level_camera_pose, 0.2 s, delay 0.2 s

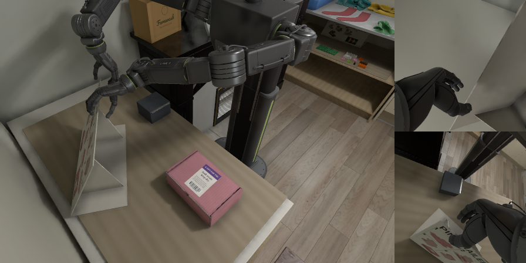R -347 532 757, -47 86 -19, 85 50 18, 37, tips 13 15 104, 17 64 105, 3 64 106, -11 64 102, -23 66 92. L -306 531 568, -32 75 -58, 85 50 19, 37, tips 13 -15 105, 18 -64 105, 3 -64 105, -11 -65 103, -23 -66 92. Base. Camera 824, 1 73 68, 100 -2 0
R413633439453586481585550518037t500500500i500500500m500500500r500500500l500500500 L424633392468575442585550519037t500500500i500500500m500500500r500500500l500500500 B500500500

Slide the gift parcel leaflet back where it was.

R412635439454586481585550518032t500504500i500496500m500495499r500496500l500495500 L422635392468575442585550519032t500495500i500504500m500504500r500505500l500503500
